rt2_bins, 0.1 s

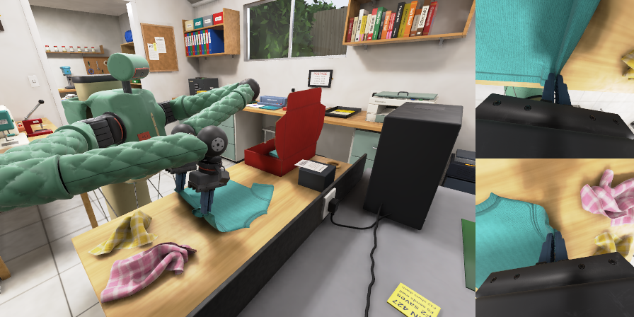R 696 -373 72, -7 -19 -98, -36 -91 21, 4. L 502 -246 33, -8 -19 -98, -35 -91 21, 4. Base. Camera 1003 -838 468, -36 85 -39, 92 38 -2

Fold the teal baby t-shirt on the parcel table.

0 131 135 131 122 130 128 243 129 130 130 123 130 128 244 128 128 128
